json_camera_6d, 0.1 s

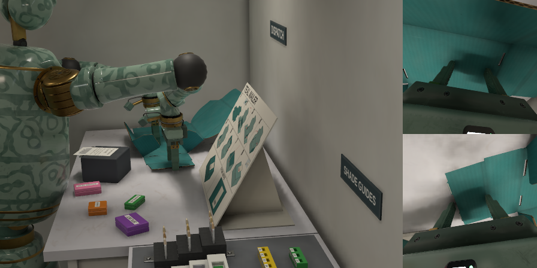R -86 84 1885, 2 94 35, -22 -34 92, 70. L -156 18 2144, 9 96 28, -16 -27 95, 69. Base. Camera 610, -3 -96 -27
{"right": {"position": [-0.086, 0.084, 1.885], "rotation": [-0.976, 0.096, -0.197, -0.218, -0.339, 0.915], "gripper": 0.070}, "left": {"position": [-0.156, 0.018, 2.144], "rotation": [-0.983, 0.129, -0.129, -0.160, -0.265, 0.951], "gripper": 0.069}, "base": [0.000, 0.000, 0.000]}

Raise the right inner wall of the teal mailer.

{"right": {"position": [-0.087, 0.080, 1.893], "rotation": [-0.976, 0.095, -0.197, -0.218, -0.341, 0.914], "gripper": 0.070}, "left": {"position": [-0.157, 0.031, 2.148], "rotation": [-0.985, 0.124, -0.124, -0.154, -0.272, 0.950], "gripper": 0.069}, "base": [0.000, 0.000, 0.000]}
